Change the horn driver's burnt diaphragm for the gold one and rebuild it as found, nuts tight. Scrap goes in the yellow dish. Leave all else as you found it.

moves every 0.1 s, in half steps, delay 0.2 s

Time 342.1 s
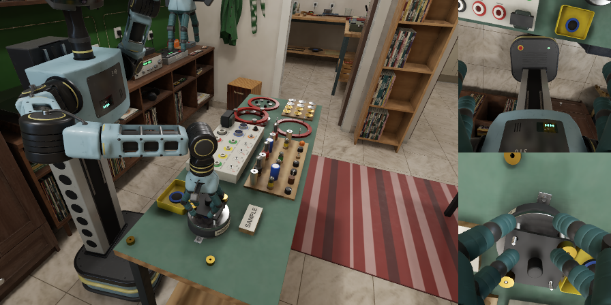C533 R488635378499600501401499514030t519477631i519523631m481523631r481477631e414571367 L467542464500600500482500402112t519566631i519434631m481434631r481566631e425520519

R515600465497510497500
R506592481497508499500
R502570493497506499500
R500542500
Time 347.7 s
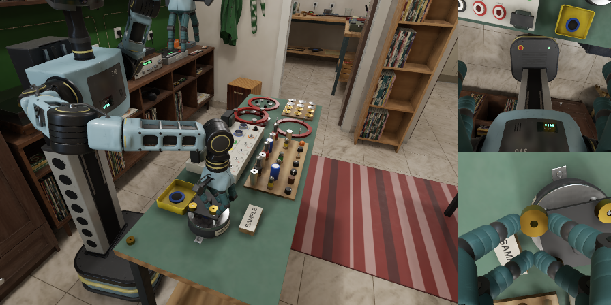C533 R497634389500600500419501559018t519482630i519517631m481505627r481493627e422569374 L467542464500600500482500402112t519566631i519434631m481434631r481566631e425520519

hold
R498506505
hold
hold
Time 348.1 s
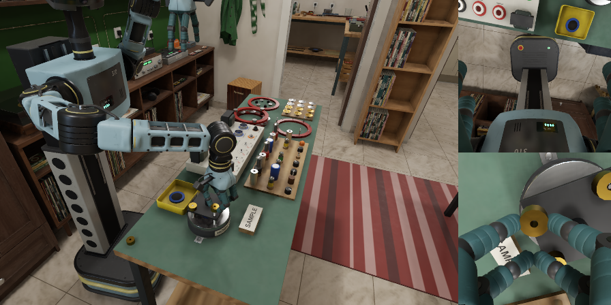C533 R497638392499600500424499565018t519482630i519517631m481505627r481493627e423570376 L467542464500600500482500402112t519566631i519434631m481434631r481566631e425520519

hold
R499502503499500498500
R496506501
R496510501
R496512501
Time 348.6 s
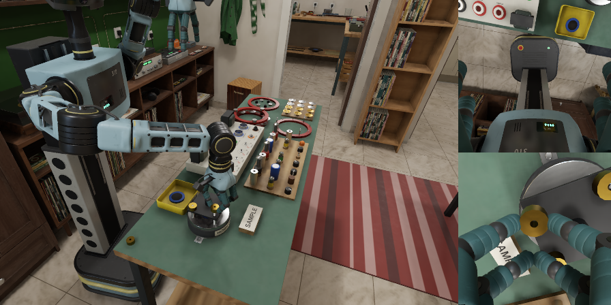C533 R497639392500600500424500565018t519482630i519517631m481505627r481493627e423571375 L467542464500600500482500402112t519566631i519434631m481434631r481566631e425520519

R497512503
R499512503
hold
hold
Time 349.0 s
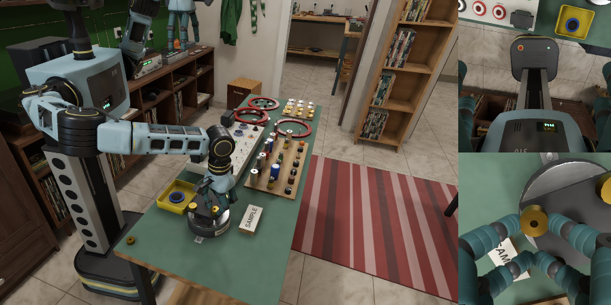C533 R497641392500600500424500565018t519482630i519517631m481505627r481493627e423571375 L467542464500600500482500402112t519566631i519434631m481434631r481566631e425520519

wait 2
R499504503t500514495i500478491m500490495r500510495
R501510502500510500500i500477490m500489495r500511495
R503508497500550500500t500515494i500476489m500489494r500512494
R507502489500598500500i500477490m500490495r500511495e511494513
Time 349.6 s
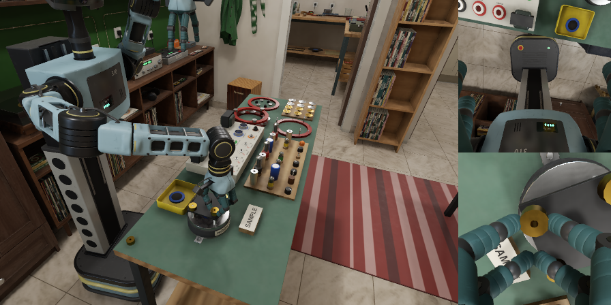C533 R497642392500600500424500565018t518483630i519517631m481505627r481493627e424572376 L467542464500600500482500402112t519566631i519434631m481434631r481566631e425520519

R509496482500636500500e511492513
R507496478500652500500t500513495i500478491m500491496r500509496
R500496477499656498500
R496496476499656498500t500510497i500484494m500494497r500506497
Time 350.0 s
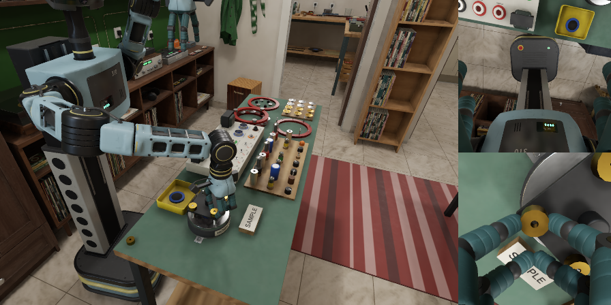C533 R498643390500600500468500595018t518483630i519517631m481505627r481493627e425571377 L467542464500600500482500402112t519566631i519434631m481434631r481566631e425520519

R490498478498658501500t500503499i500494498m500498499r500502499
R487498481500642500500t500499500i500501500m500501500r500499500
R494498494500560500500t500497500i500503500m500503500r500497500
R501498508500462500500t500495500i500505500m500505500r500495500
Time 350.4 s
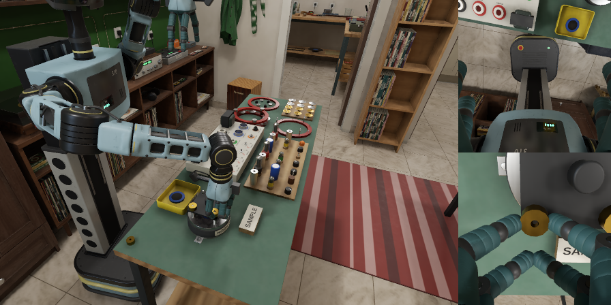C533 R498643386500600500553500585019t518482630i519518631m481505627r481493628e424571376 L467542464500600500482500402112t519566631i519434631m481434631r481566631e424520519

R507498519498386501500t500496500r500496500
R507498525498354501500t500499500m500509502r500493502
R504498528500344500500t501500500m500510502r500492502
R497498529500342500500t500504500i500495500m500504503r500497503e506504506
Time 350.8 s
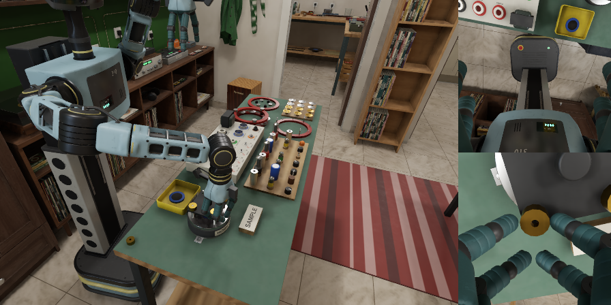C533 R498643386500600500539500592028t518478631i519522631m481510627r481488628e424571376 L467542464500600500482500402112t519566631i519434631m481434631r481566631e425520519

R490498527500342500500e500502500
R485498524500350500500t500504501i500495500m500499502e497498497
R487498517500392500500t500504501i500499500
R491498510500440500500t500510496i500482493m500485494r500515494
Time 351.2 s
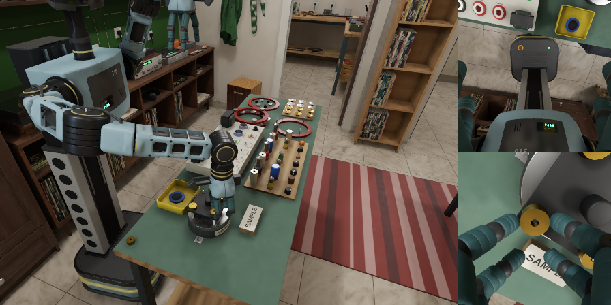C533 R498643391500600500453500588023t518481631i519520631m481516630r481484631e424572376 L467542464500600500482500402112t519566631i519434631m481434631r481566631e425520519

Rt500520490i500468483m500471483r500530483
Rt500520489i500468482m500472483r500528483
Rt500515493i500474487m500486492r500514492
Rt500512495i500477489m500489494r500511494
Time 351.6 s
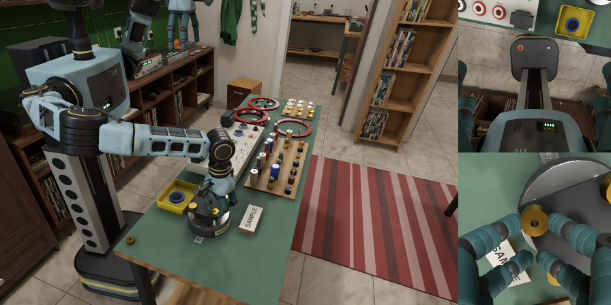C533 R497643392500600500424500565017t519484630i519517631m481505627r481495627e424572376 L467542464500600500482500402112t519566631i519434631m481434631r481566631e425520519

Ri500478490m500490495r500511495
hold
hold
R498494501
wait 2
R503496497498550501500t500512496m500490495r500510495
R507496489498598501500
R509496482498640501500t500511496i500479491
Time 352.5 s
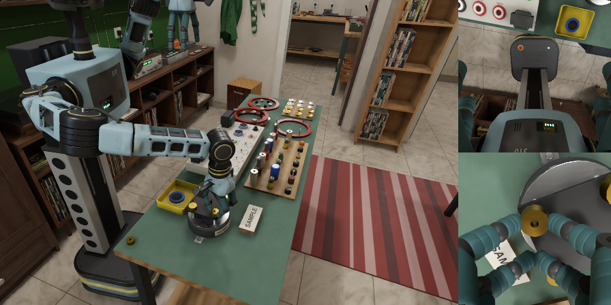C533 R497643392500600500425500566017t519483630i519517631m481506627r481494627e424572376 L467542464500600500482500402112t519566631i519434631m481434631r481566631e424520519

R507496478499652498500i500480491m500491495r500509495
R500496477499656498500
R496494476499656498500t500508497i500485494m500494497r500506497
R490496478500658500500t500503499i500495498m500498499r500502499e497488499
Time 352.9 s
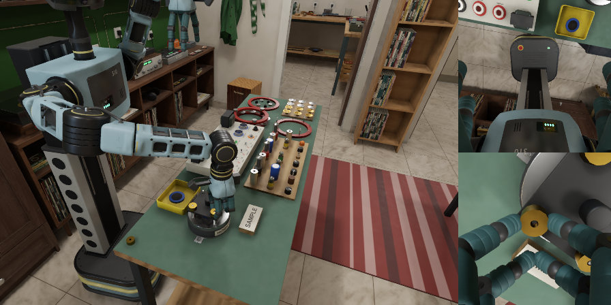C533 R499643389500600500489500599018t518483630i519517631m481506627r481494627e424572376 L467542464500600500482500402112t519566631i519434631m481434631r481566631e424520519

R487496481500642500500t500499500i500501500m500501500r500499500
R494496494500560500500t500497500i500503500m500503500r500497500
R500496506500464500500t500495500i500505500m500505500r500495500
R507498519500386500500t500496500i500503500m500504500r500496500
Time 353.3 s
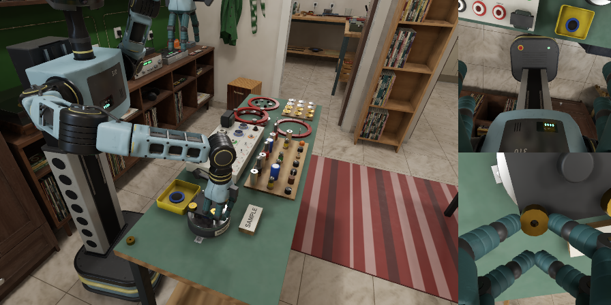C533 R498643385500600500567500574021t518482630i519519631m481507627r481493627e423570375 L467542464500600500482500402112t519566631i519434631m481434631r481566631e424520519

R507498525498354501500t500499500m500507501r500492501
R501500527498344501500t500500501m500509502r500491502
R497498529498342501500t500503500i500496500m500504503r500496503
R490498527500342500500t500504500m500501503r500499503
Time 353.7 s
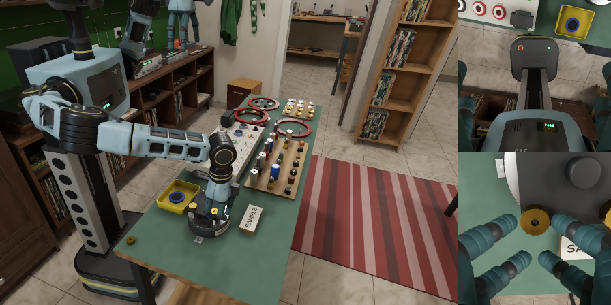C533 R499643387500600500518500598028t518478630i519522631m481513628r481487628e424571377 L467542464500600500482500402112t519566631i519434631m481434631r481566631e425520519

R487498524500350500500t500504500i500496500m500499502
R487498517500392500500t500504500i500496500r500501501
R491498510500440500500t500505498i500490497m500493497r500508497
Rt500515494i500475489m500477489r500523489
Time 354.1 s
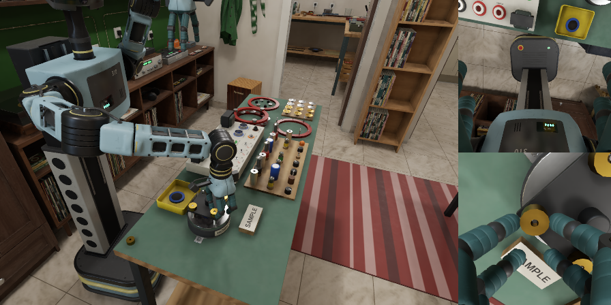C533 R498643391500600500436500577022t518481631i519520631m481516631r481484631e424572376 L467542464500600500482500402112t519566631i519434631m481434631r481566631e425520519

Rt500522489i500465480m500467480r500533480
Rt500519491i500469483m500477486r500522486
Rt500519492i500471485m500482490r500518490
R502496499500526500500t500516493i500474487m500485492r500515492
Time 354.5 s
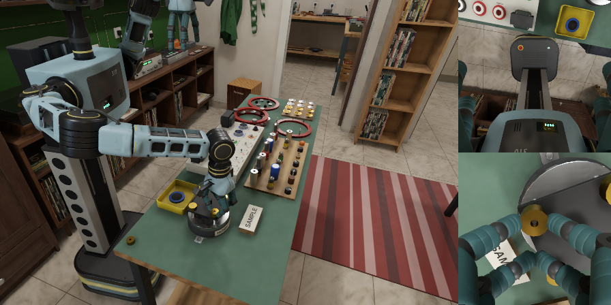C533 R497643392500600500424500565017t518484630i519517631m481505627r481495627e423572375 L467542464500600500482500402112t519566631i519434631m481434631r481566631e425520519

R506496494500574500500t500515494i500475488m500486493r500514493e511492513
R510498486498618501500t500514495i500476489m500487494r500513494e512492517
R508498480498646501500i500477490m500488494r500512494
R503498478498654501500t500513495i500478490m500489494r500511494
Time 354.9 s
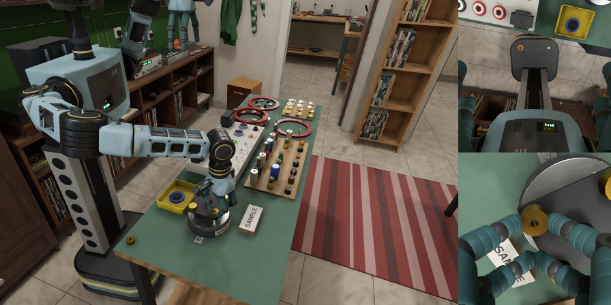C533 R498643391500600501440499580017t518483630i519517631m481505627r481495627e424572376 L467542464500600500482500402112t519566631i519434631m481434631r481566631e424520519

R498496475499658498500t500512496i500479491m500490495r500510495
R492496477499658498500t500506498i500489496m500495497r500505497
R488496479499658498500t500501500i500499500m500499500r500501500
R489498487500604500500t500498500i500502500m500502500r500498500
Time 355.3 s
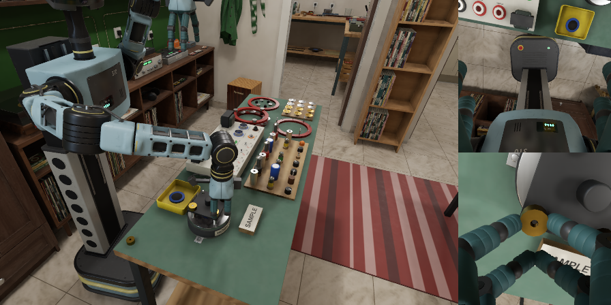C533 R499643387500600500522500598018t518483630i519517631m481506628r481494628e424571376 L467542464500600500482500402112t519566631i519434631m481434631r481566631e425520519

R498498501500510500500t500496500i500504500m500504500r500496500
R505498513500420500500t500494500i500505500m500510501r500489501
R508498523498366501500i500505499m500512502r500488502
R505498526498348501500t500499501i500502500m500511503r500489503
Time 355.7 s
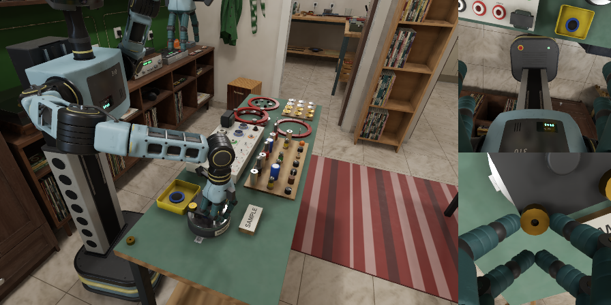C533 R498643385500600500563500577025t518480630i519520631m481509628r481491628e424571376 L467542464500600500482500402112t519566631i519434631m481434631r481566631e425520519

R499498528500344500500m500508502r500493502
R493498528500342500500t500504500i500496500m500498501r500502501e503502503
R488500525500342500500t500505500i500495500m500497501e497498499
R486498522500368500500t500505500m500496500e497500497
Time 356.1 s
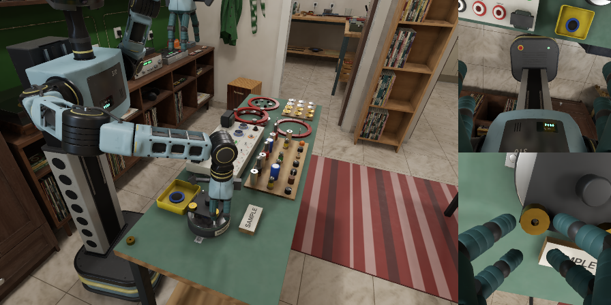C533 R499643389500600500485500599030t518477631i519523631m481521631r481480631e424572376 L467542464500600500482500402112t519566631i519434631m481434631r481566631e425520519

R489498512500416500500t500505500i500496500m500497500e499500498
R494498506t500505498i500492498m500492498r500507498e500502500
Rt500515493i500478490m500478490r500522490
Rt500522489i500467482m500469482r500531482
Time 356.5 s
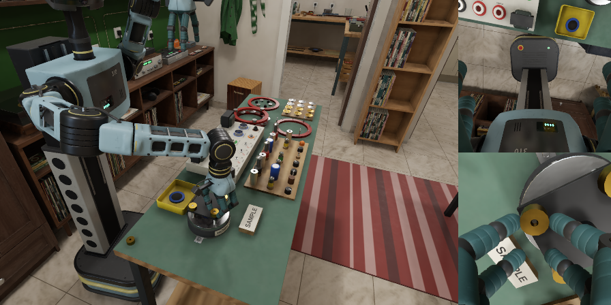C533 R497643392500600500426500567021t518482631i519519631m481516631r481484631e424571376 L467542464500600500482500402112t519566631i519434631m481434631r481566631e425520519

Rt500518492i500472486m500479488r500521488
R499496503500508500500t500516494i500475489m500486493r500514493
R503496497500550500500t500514495i500477490m500488494r500512494
R507496489498598501500i500478491m500489495r500511495
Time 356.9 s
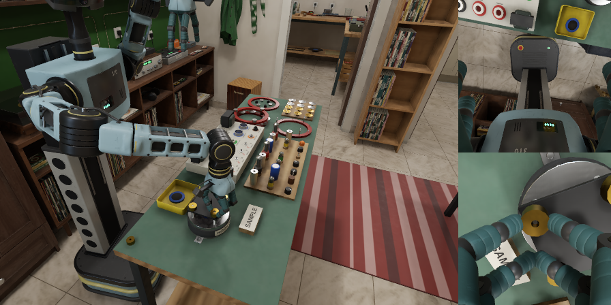C533 R497643392500600500424500565017t518484630i519517630m481505627r481495627e424572376 L467542464500600500482500402112t519566631i519434631m481434631r481566631e425520519

R509498484498636501500t500513495i500480491m500490495r500510495
R505498479498652501500t500512496i500481492m500491496r500508496
R501496478499656498500t500511496i500482493m500493497r500507497
R495496479499658498500t500508498i500487496m500495498r500505498
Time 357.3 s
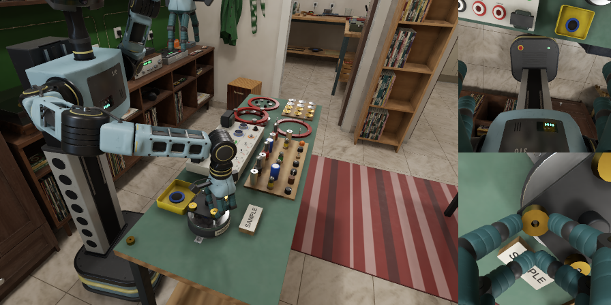C533 R498643390499600500467500595018t518484630i519518631m481506627r481494627e425572377 L467542464500600500482500402112t519566631i519434631m481434631r481566631e425520519

R490496478499658498500t500503499i500496499m500498499r500502499
R488498483500642500500t500499500i500501500m500501500r500499500e494490496
R494498494500558500500t500497500i500503500m500503500r500497500
R503498508500462500500t500496500i500505500m500505500r500495500
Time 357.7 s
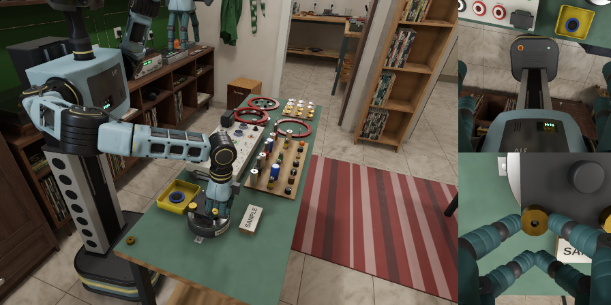C533 R498643386500600500553500585020t518483631i519518631m481507628r481494628e423571376 L467542464500600500482500402112t519566631i519434631m481434631r481566631e425520519

R507498519500386500500t500495500i500506500m500511502r500489502
R507498525500354500500t500497500i500503500m500512503r500488503
R501500527498346501500i500501500m500510502r500490502
R497498527500344500500t500505500i500495500m500500502r500500502
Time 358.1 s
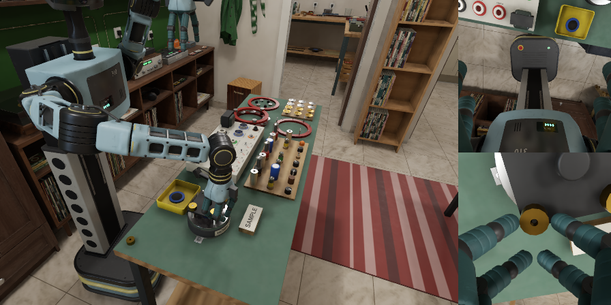C533 R498643387500600500538500592030t518478631i519524631m481514629r481486629e424571376 L467542464500600500482500402112t519566631i519434631m481434631r481566631e425520519

R490498527500342500500m500497501
R487498524500350500500t500505500i500495500r500503501
R489498517500392500500t500504500i500495500r500502500
R493498509500440500500t500504499i500494498m500494498r500506498
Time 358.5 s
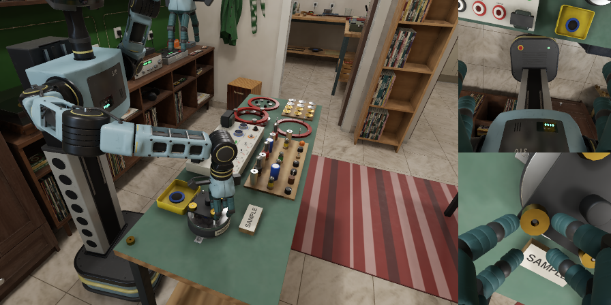C533 R498643391500600500453500588023t518481631i519520631m481517631r481483631e424572376 L467542464500600500482500402112t519566631i519434631m481434631r481566631e425520519

Rt500512496i500482493m500483493r500517493
R497498503t500518492i500473487m500474487r500526487
Rt500515493i500476489m500482490r500518490
Rt500514495i500478491m500489495r500511495
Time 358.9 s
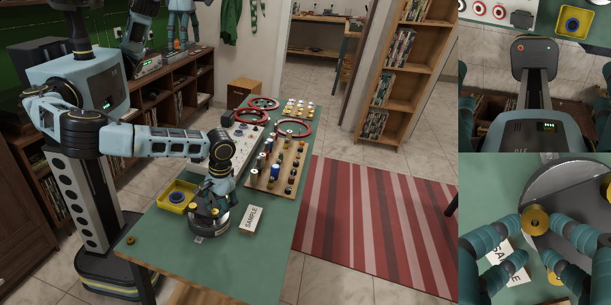C533 R497643392500600500424500565019t518483631i519518631m481507628r481493628e424573376 L467542464500600500482500402112t519566631i519434631m481434631r481566631e425520519

R500496500500528500500t500511496i500482493m500493497r500507497e505494507
R504496494500574500500t500510497i500483494
R508498487498618501500i500485495m500494498r500506498
R508498480498646501500t500509497i500486495m500495498r500505498
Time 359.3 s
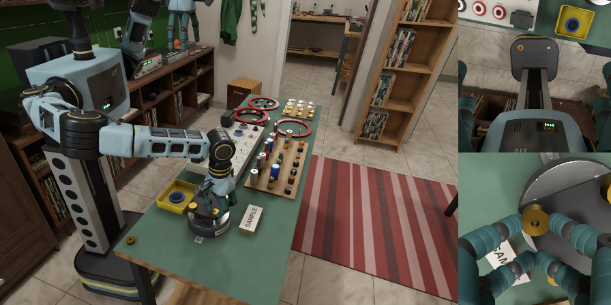C533 R497643392500600500429500570018t518484631i519518631m481506628r481494628e424572376 L467542464500600500482500402112t519566631i519434631m481434631r481566631e425520519

R503498478498654501500i500487496m500496499r500503499
R498498477499658498500t501507498i500489496m500498499r500502499
R492498477499658498500t500504499i500494499m500499500r500501500
R486498479499658498500t499500500i500499500m500499500r500501500e495488493
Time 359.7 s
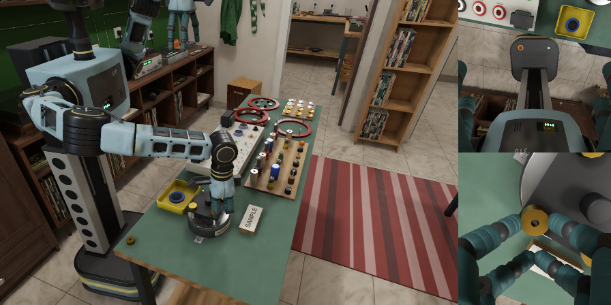C533 R499643388499600500500500600019t518483631i519518631m481506628r481494628e424572377 L467542464500600500482500402112t519566631i519434631m481434631r481566631e425520519

R490498489500604500500t500498500i500502500m500502500r500498500
R498498501500510500500t500496500i500504500m500504500r500496500
R505498513500420500500t501494500i500506500m500511501r500489501
R508498523500366500500m500512502r500488502
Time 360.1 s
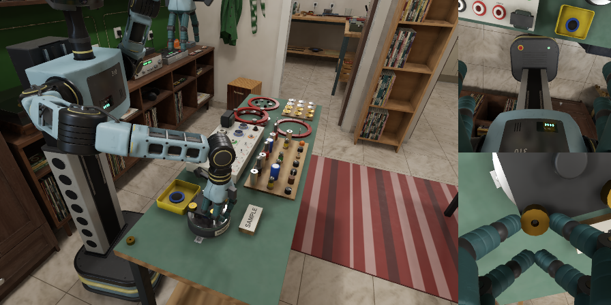C533 R497643385500600500569500572023t518481631i519520631m481508629r481492629e423570376 L467542464500600500482500402112t519566631i519434631m481434631r481566631e425520519

R505498526498348501500t500498500i500501500m500511502r500490502
R499498528500344500500r500493502
R493498528500342500500t500505500i500494500m500497501r500503501
R488498525500342500500m500496501r500504501
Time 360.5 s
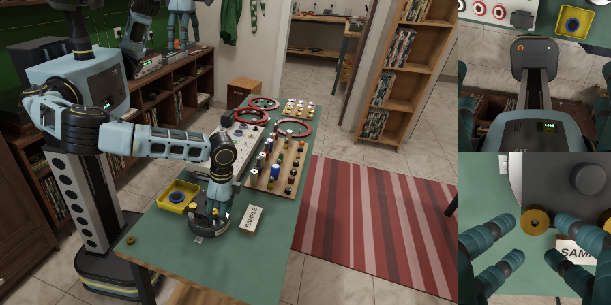C533 R499643388500600500507500600032t518476631i519524631m481519630r481481630e425572377 L467542464500600500482500402112t519566631i519434631m481434631r481566631e425520519

R486498520500368500500t500505500i500494500r500505500
R489498512500416500500t500501499i500497499m500498499r500502499
Rt500507497i500489496m500490496r500510496
Rt500514495i500478491m500480491r500520491
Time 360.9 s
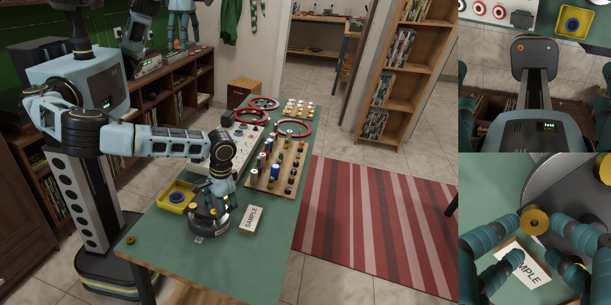C533 R497643392500600500431500572023t518481631i519519632m481517631r481484631e424573376 L467542464500600500482500402112t519566631i519434631m481434631r481566631e425520519

Rt500520491i500470484m500473485r500527485
Rt500520491i500469483m500478487r500522487
R501496502499508498500t500518493i500472486m500483491r500516491
R505496496499550498500t500517493i500473487m500485492r500515492e507496508
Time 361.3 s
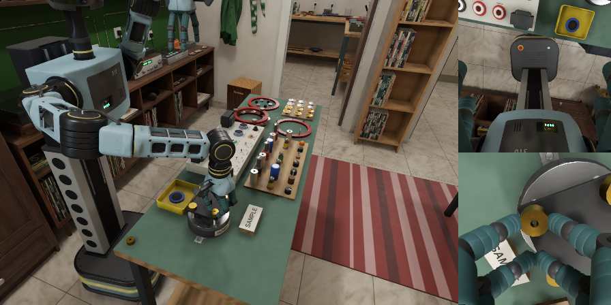C533 R497643392500600500424500565018t518483630i519517631m481505627r481495627e424573375 L467542464500600500482500402112t519566631i519434631m481434631r481566631e425520519

R507496489497598499500t500516494i500474488r500514493
R509496484500636500500t500515494i500475488m500487493r500513493
R505498479500652500500i500476489
R501498478500656500500t500514495m500488494r500512494
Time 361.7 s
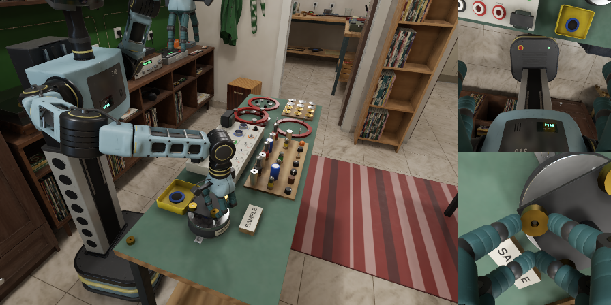C533 R498643391500600500448500586018t518483630i519517631m481505627r481495627e424572376 L467542464500600500482500402112t519566631i519434631m481434631r481566631e425520519

R496498476500658500500t500511497i500482493m500491496r500509496e501492502
R490498478500658500500t500504499i500494498m500497499r500503499
R487496481500642500500t500499500i500501500m500501500r500499500
R494498494498558501500t500497500i500503500m500503500r500497500
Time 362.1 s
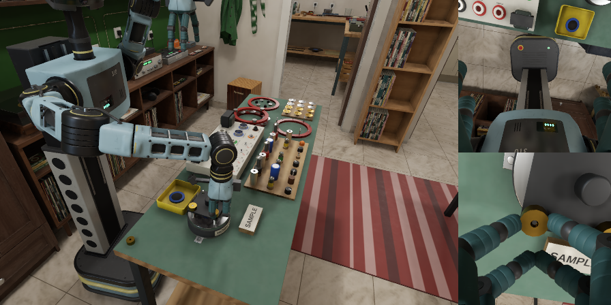C533 R498643387500600500533500594019t518483630i519517631m481506627r481494627e424571376 L467542464500600500482500402112t519566631i519434631m481434631r481566631e425520519

R503498508498462501500t500496500i500504500m500504500r500496500
R507498519498386501500
R507498525500354500500t500499500m500508501r500492501
R501498527500346500500m500510502r500490502
